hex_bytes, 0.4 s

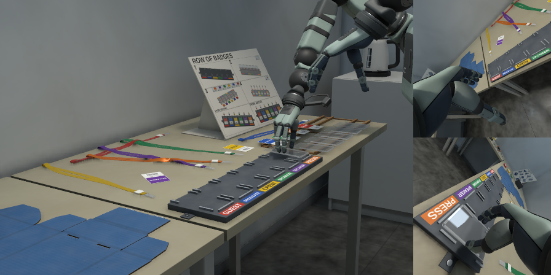R 218 385 1429, -4 100 -3, -57 -5 -82, 48, tips 12 9 105, 20 69 106, 5 71 105, -9 36 47. L 256 157 1029, 0 100 0, 98 0 -20, 81, tips 13 10 103, 18 -89 104, 3 -90 105, -11 -90 102. Base. Camera 427, 0 24 97, 100 2 0

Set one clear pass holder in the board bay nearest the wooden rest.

8077EA84780780B801953800800800800800800800800800800800800800801800800800800000800800800800800800800800800800800800800800800
